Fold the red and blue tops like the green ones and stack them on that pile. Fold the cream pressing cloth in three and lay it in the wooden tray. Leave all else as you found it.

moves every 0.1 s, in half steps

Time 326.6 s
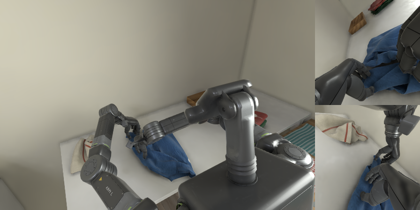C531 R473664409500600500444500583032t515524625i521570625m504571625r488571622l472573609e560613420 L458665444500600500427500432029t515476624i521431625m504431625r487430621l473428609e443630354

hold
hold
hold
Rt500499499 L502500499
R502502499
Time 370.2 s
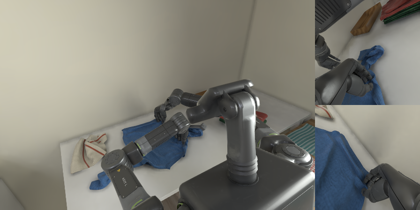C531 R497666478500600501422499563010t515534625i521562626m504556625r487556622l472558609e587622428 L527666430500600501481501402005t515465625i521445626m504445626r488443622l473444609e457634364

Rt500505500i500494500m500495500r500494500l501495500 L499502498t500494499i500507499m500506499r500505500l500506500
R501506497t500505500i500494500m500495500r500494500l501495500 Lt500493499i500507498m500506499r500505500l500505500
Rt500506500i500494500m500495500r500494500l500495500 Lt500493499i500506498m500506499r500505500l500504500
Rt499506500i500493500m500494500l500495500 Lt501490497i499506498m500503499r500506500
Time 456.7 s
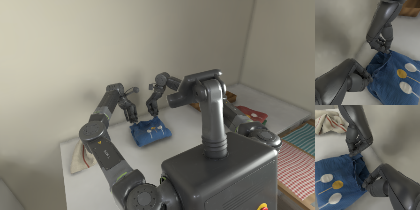C531 R489651472520590461418537544000t511549622i521547624m503561625r487549621l473551609e567616445 L460651459523590463486465407000t513447621i522452625m503454624r487453622l472452609e437610378

R492524511496500497500 L494524515496500497500
R494522510496500497500 L493522513496500497500t502506503i499500500m501496501r500496500l500496500
R495520507496500497500 L494520510495500498500t502510504i499498500
R496512502 L498512505497500499500m501496501
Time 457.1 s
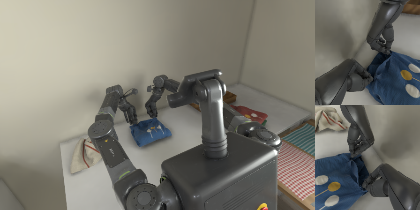C531 R487656475522588458419540542000t511549622i521547624m503561625r487549621l473551609e561617443 L459656463525588460485462409000t514449622i522449626m503452625r487450622l473449609e443612382

Lt502496498i498507497m501501499
R501498497500500500500 Lt502493496i498510497
Lt501498498i499508498m500501500
Lt500505500i500503499m499499501
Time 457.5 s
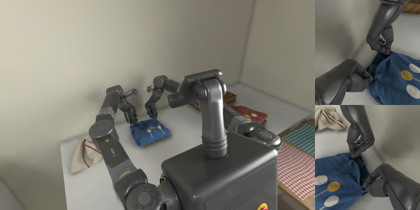C531 R487657475522588458419540542000t511549622i521547624m503561625r487549621l473551609e561617443 L459657463525588460485462409000t514449621i523449626m504452624r487449622l472448609e444613383

Lt499509502i501500500m499497502
Lt499508501
Lt499506501
L503498494t498505500m499497501
R503496496
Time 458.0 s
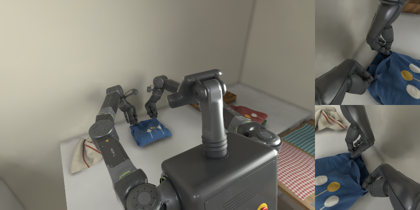C531 R487657475522588458419540542000t511549622i521547624m503561625r487549621l473551609e561617443 L459657463525588460485462409000t514451620i524449626m503453624r487449622l472448609e444613383

Lm499496502
Lt498505501i501498500
hold
R501498497 Lt497505501
hold
Li501496501
Lt497505500i502496501
Li502495501
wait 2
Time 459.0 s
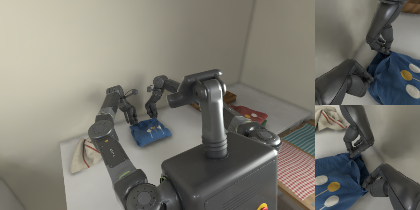C531 R487657475522588458419540542000t511549622i521547624m503561625r487549621l473551609e561617443 L459657463525588460485462409000t514454618i524451625m503452625r487449622l472448609e443613382

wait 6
Lt497503501
hold
Lt499500500i500498500m500501499
Lt500487494i499506498m501505497
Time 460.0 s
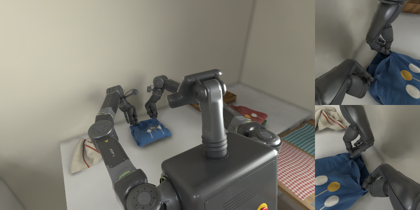C531 R487657475522588458419540542000t511549622i521547624m503561625r487549621l473551609e561617443 L459657463525588460485462409000t511456619i524452625m502450626r487449622l472448609e443613382

Lt502475487i497512494m501508495
Lt502476488m501508496
Lt500487494i498502499m502507497
Lt498505503i500495503m501503499
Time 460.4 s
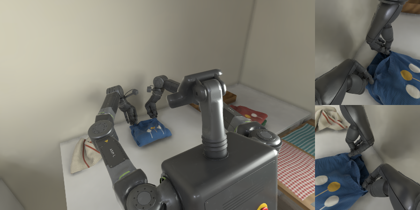C531 R487657475522588458419540542000t511549622i521547624m503561625r487549621l473551609e561617443 L459657463525588460485462409000t512441613i524457623m502451625r487449622l472448609e443613382

Lt498515507i500491504m501500500
Lt497516507m501499500
Li500496501
hold
Lt496513507i501497500
Li502497500
Lt496513507i502496500
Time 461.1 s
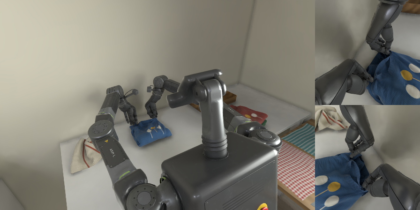C531 R487657475522588458419540542000t511549622i521547624m503561625r487549621l473551609e561617443 L459657463525588460485462409000t513445616i524452625m503450625r487449622l472448609e443613382

Li502496500
Lt496513507i502496499
hold
hold
Li501496500
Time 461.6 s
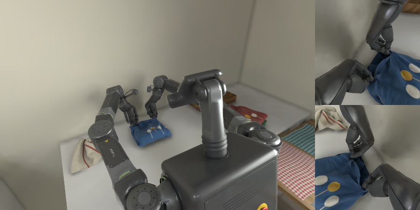C531 R487657475522588458419540542000t511549622i521547624m503561625r487549621l473551609e561617443 L459657463525588460485462409000t514446618i525450623m503451625r487449622l472448609e443613382

hold
Lt495511504
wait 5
L501496497i501500500
L501490493505498504500t495513504i501499500m500498500r500498500l500498500
L501482490510498506500t495521505i501490502m499492501r500492500l500494500
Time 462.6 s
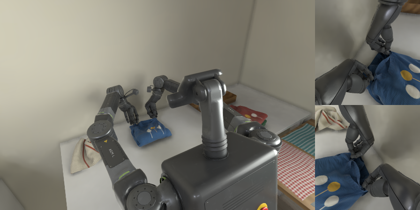C531 R487657475522588458419540542000t511549622i521547624m503561625r487549621l473551609e561617443 L459656462524589461487463408000t514448619i526448623m503451624r487448622l472447609e442613382

L501476486514498508500t495529505i501483502m500488501r500490499l500487500
L502476483516496509500t495527504i500483501m499487501r500486500l500487500
L503480480518494513500t499514501i499490500m501488500r500491500l501492500
L504486478519494515500t502504500i498497500r500493500l500494500e457488459
